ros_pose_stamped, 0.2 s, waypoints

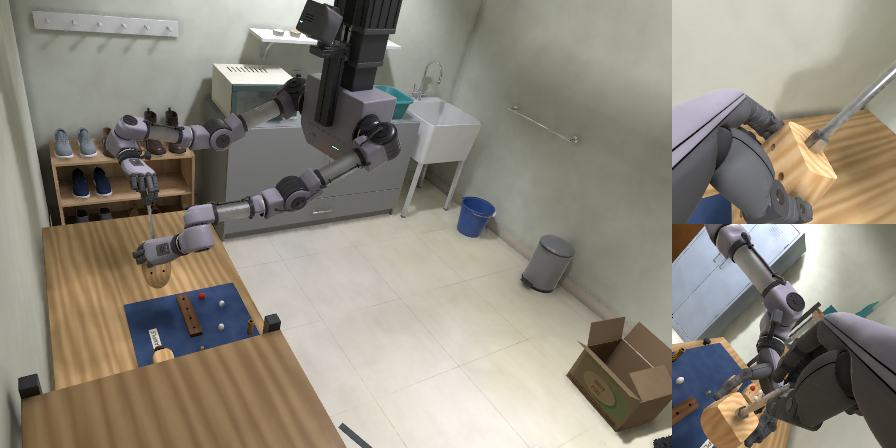R 669 -137 375, 14 50 -85, -12 86 49, 15, tips 15 32 125, 22 61 125, 5 62 125, -11 40 66, -27 37 59. L 694 -52 246, -21 -65 -73, -96 29 2, 73, tips 14 -5 124, 25 -92 128, 5 -93 126, -15 -91 121, -31 -61 109. Base. Camera 1201 1080 1200, -64 -54 -54, -72 67 18
right_pose: {position: {x: 0.6693, y: -0.1371, z: 0.3751}, orientation: {x: -0.041, y: 0.962, z: 0.258, w: 0.082}}
right_gripper: {position: 0.0149}
right_thumb: {thumb_x: 0.0146, thumb_y: 0.0315, thumb_z: 0.1248}
right_index: {index_x: 0.0217, index_y: 0.0613, index_z: 0.1248}
right_middle: {middle_x: 0.0050, middle_y: 0.0616, middle_z: 0.1253}
right_ring: {ring_x: -0.0113, ring_y: 0.0397, ring_z: 0.0656}
right_little: {little_x: -0.0270, little_y: 0.0375, little_z: 0.0595}
left_pose: {position: {x: 0.6939, y: -0.0520, z: 0.2459}, orientation: {x: 0.554, y: -0.745, z: 0.214, w: 0.302}}
left_gripper: {position: 0.0728}
left_thumb: {thumb_x: 0.0139, thumb_y: -0.0051, thumb_z: 0.1244}
left_index: {index_x: 0.0246, index_y: -0.0924, index_z: 0.1280}
left_middle: {middle_x: 0.0050, middle_y: -0.0933, middle_z: 0.1255}
left_ring: {ring_x: -0.0148, ring_y: -0.0914, ring_z: 0.1214}
left_little: {little_x: -0.0310, little_y: -0.0610, little_z: 0.1091}
base: {forward: 0.0000, left: 0.0000, turn_left: 0.000}

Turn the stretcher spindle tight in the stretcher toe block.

right_pose: {position: {x: 0.6701, y: -0.1370, z: 0.3754}, orientation: {x: -0.040, y: 0.962, z: 0.258, w: 0.081}}
right_gripper: {position: 0.0102}
right_thumb: {thumb_x: 0.0146, thumb_y: 0.0365, thumb_z: 0.1248}
right_index: {index_x: 0.0217, index_y: 0.0593, index_z: 0.1258}
right_middle: {middle_x: 0.0050, middle_y: 0.0576, middle_z: 0.1253}
right_ring: {ring_x: -0.0115, ring_y: 0.0397, ring_z: 0.0657}
right_little: {little_x: -0.0273, little_y: 0.0373, little_z: 0.0590}
left_pose: {position: {x: 0.6950, y: -0.0517, z: 0.2474}, orientation: {x: 0.554, y: -0.746, z: 0.214, w: 0.302}}
left_gripper: {position: 0.0578}
left_thumb: {thumb_x: 0.0172, thumb_y: -0.0411, thumb_z: 0.1188}
left_index: {index_x: 0.0237, index_y: -0.0799, index_z: 0.1296}
left_middle: {middle_x: 0.0050, middle_y: -0.0808, middle_z: 0.1251}
left_ring: {ring_x: -0.0148, ring_y: -0.0883, ring_z: 0.1217}
left_little: {little_x: -0.0316, little_y: -0.0619, little_z: 0.1096}
base: {forward: 0.0001, left: 0.0001, turn_left: 0.000}
